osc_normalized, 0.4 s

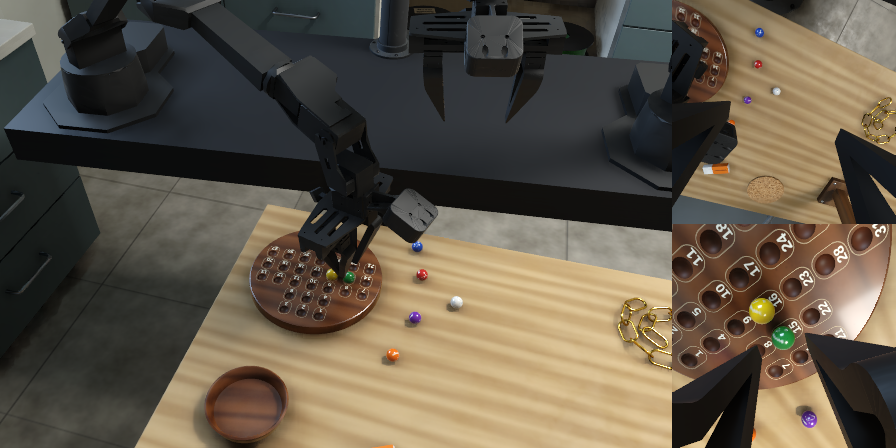R 379 4 48, 3 7 -100, -91 42 0, 29. L 332 134 265, 2 6 -100, -4 100 6, 66. Camera 937 80 644, -72 -12 -68, -17 99 0

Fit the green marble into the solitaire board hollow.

[0.000, 0.011, -0.105, -0.005, -0.004, -0.001, 0.13, 0.000, 0.000, 0.000, 0.000, 0.000, 0.000, -1.00]
